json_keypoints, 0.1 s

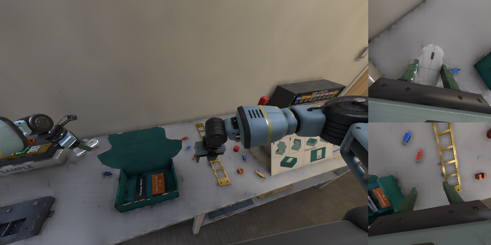R 473 -159 902, 17 0 -99, -1 -100 0, 65. L 631 414 906, 27 -26 -93, -69 -73 1, 56. Base. Camera 163 -12 1388, 76 -12 -64, -15 -99 0
{"right": {"points": [452.8, -158.6, 1020.2, 473.8, -115.9, 902.1, 472.6, -201.3, 901.9]}, "left": {"points": [599.4, 445.6, 1017.8, 605.3, 386.5, 906.8, 657.2, 441.5, 906.1]}, "base": [0.0, 0.0, 0.000]}

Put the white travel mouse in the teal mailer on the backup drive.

{"right": {"points": [453.5, -159.6, 1019.6, 474.5, -116.7, 901.6, 473.4, -202.1, 901.2]}, "left": {"points": [600.3, 444.2, 1017.8, 607.9, 387.2, 906.7, 656.4, 438.5, 906.1]}, "base": [-24.6, -11.2, 0.082]}
